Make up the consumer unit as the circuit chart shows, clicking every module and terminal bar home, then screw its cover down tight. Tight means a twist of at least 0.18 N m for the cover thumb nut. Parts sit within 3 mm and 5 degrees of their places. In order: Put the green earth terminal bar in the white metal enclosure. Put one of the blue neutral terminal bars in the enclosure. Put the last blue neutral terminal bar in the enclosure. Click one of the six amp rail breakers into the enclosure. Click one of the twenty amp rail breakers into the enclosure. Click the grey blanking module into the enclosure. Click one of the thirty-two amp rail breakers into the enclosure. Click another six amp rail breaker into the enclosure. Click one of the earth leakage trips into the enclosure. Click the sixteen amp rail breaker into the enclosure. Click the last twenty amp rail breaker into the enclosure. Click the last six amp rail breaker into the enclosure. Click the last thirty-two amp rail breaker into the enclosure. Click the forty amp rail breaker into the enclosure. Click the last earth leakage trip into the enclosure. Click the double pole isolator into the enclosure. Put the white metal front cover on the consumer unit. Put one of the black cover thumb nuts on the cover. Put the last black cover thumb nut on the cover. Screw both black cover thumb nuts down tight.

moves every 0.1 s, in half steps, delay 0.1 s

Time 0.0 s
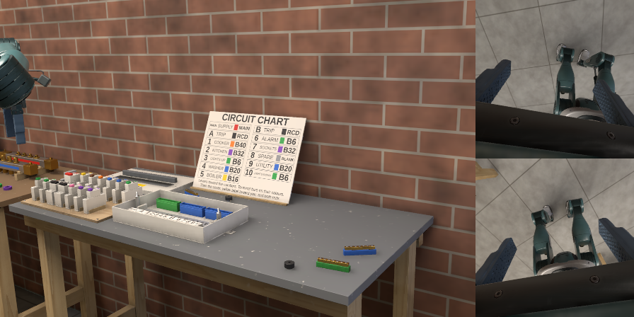C513 R359559590500600500553500415110e385517521 L310565648500600500554500416110e238517666

hold
B502499501
B508496504
B516492508
B524487512
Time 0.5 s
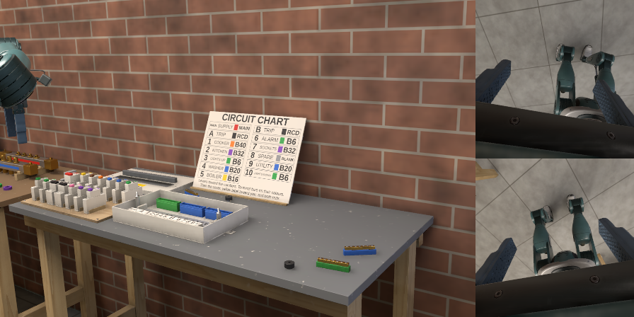C513 R360559590500600500554500416110e387517522 L310564649500600500554500416110e238517666

B531484516
B538481520
B545477523
B550474526
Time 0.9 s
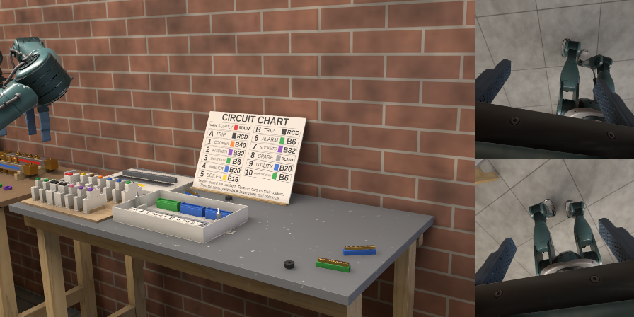C513 R374559596500600500558500419110e402517528 L322564652500600500559500419110e247517666

B554473528
B559471530
B562470532
B564468533
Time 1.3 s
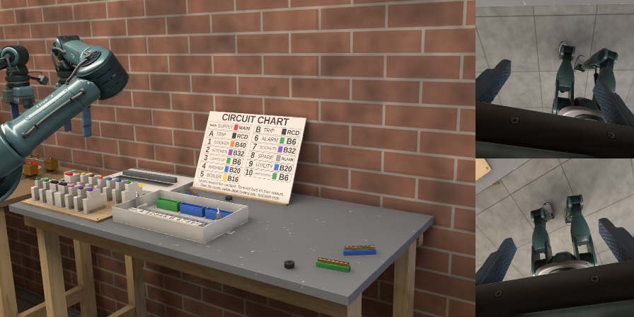C513 R396559607500600500565500424110e428517541 L339565658500600500565500424110e263517666

B563468533
B563468533
B563469532
B561470531
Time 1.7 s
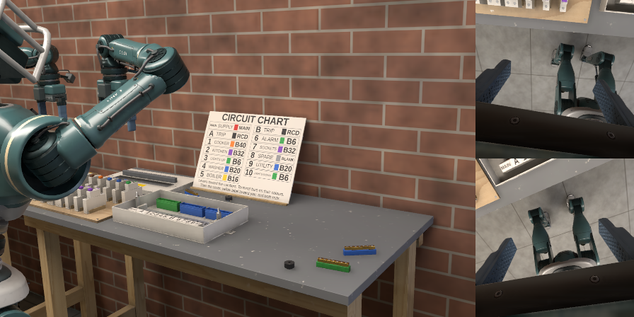C513 R418559620500600500571500430110e459517560 L356564666500600500572500430110e282517667

B557472529
B552474527
B548476525
B542479522
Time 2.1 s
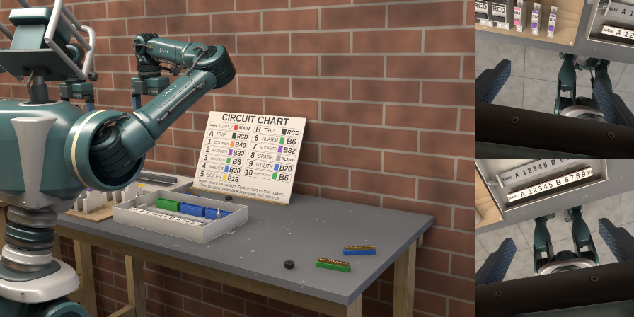C513 R440559637500600500578500437110e484517579 L375565677500600500578500438110e299517670

B536482518
B528485515
B521489511
B513493507
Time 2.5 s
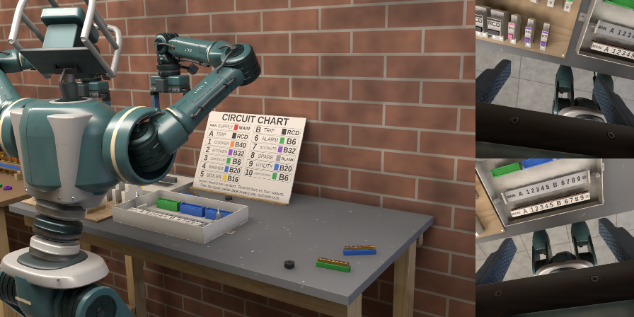C513 R451559647500600500580500441110e500517592 L384565683500600500581500441110e310517673

hold
hold
hold
R525514477500504500460 L481514529 B501500500
